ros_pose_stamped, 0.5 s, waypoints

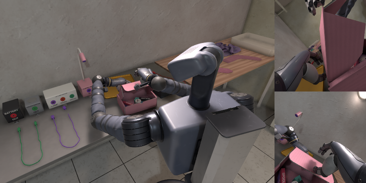R 496 94 1021, 61 8 -79, 78 11 61, 49, tips 15 15 124, 23 78 125, 6 79 125, -10 40 66, -21 39 60. L 627 139 865, 2 -50 -86, -5 86 -50, 37, tips 15 -21 124, 24 -73 125, 6 -73 125, -10 -40 66, -21 -39 60. Base. Camera -374 340 1588, 78 -21 -58, -28 -96 -2
right_pose: {position: {x: 0.4963, y: 0.0936, z: 1.0215}, orientation: {x: 0.622, y: 0.712, z: 0.244, w: 0.214}}
right_gripper: {position: 0.0486}
right_thumb: {thumb_x: 0.0154, thumb_y: 0.0150, thumb_z: 0.1244}
right_index: {index_x: 0.0233, index_y: 0.0785, index_z: 0.1251}
right_middle: {middle_x: 0.0061, middle_y: 0.0786, middle_z: 0.1249}
right_ring: {ring_x: -0.0097, ring_y: 0.0403, ring_z: 0.0662}
right_little: {little_x: -0.0210, little_y: 0.0389, little_z: 0.0599}
left_pose: {position: {x: 0.6275, y: 0.1393, z: 0.8654}, orientation: {x: -0.025, y: 0.965, z: -0.261, w: 0.005}}
left_gripper: {position: 0.0372}
left_thumb: {thumb_x: 0.0152, thumb_y: -0.0209, thumb_z: 0.1243}
left_index: {index_x: 0.0237, index_y: -0.0732, index_z: 0.1251}
left_middle: {middle_x: 0.0059, middle_y: -0.0730, middle_z: 0.1252}
left_ring: {ring_x: -0.0096, ring_y: -0.0403, ring_z: 0.0664}
left_little: {little_x: -0.0209, little_y: -0.0393, little_z: 0.0596}
base: {forward: 0.0000, left: 0.0000, turn_left: 0.000}

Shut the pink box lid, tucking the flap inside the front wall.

right_pose: {position: {x: 0.4805, y: 0.0923, z: 0.9710}, orientation: {x: 0.612, y: 0.699, z: 0.280, w: 0.243}}
right_thumb: {thumb_x: 0.0144, thumb_y: 0.0151, thumb_z: 0.1244}
right_ring: {ring_x: -0.0098, ring_y: 0.0402, ring_z: 0.0660}
right_little: {little_x: -0.0216, little_y: 0.0396, little_z: 0.0591}
left_pose: {position: {x: 0.6238, y: 0.1388, z: 0.8648}, orientation: {x: -0.027, y: 0.965, z: -0.262, w: 0.010}}
left_gripper: {position: 0.0374}
left_thumb: {thumb_x: 0.0147, thumb_y: -0.0200, thumb_z: 0.1245}
left_index: {index_x: 0.0236, index_y: -0.0731, index_z: 0.1251}
left_middle: {middle_x: 0.0058, middle_y: -0.0733, middle_z: 0.1252}
left_ring: {ring_x: -0.0096, ring_y: -0.0407, ring_z: 0.0657}
left_little: {little_x: -0.0206, little_y: -0.0393, little_z: 0.0598}
base: {forward: 0.0001, left: 0.0000, turn_left: 0.000}
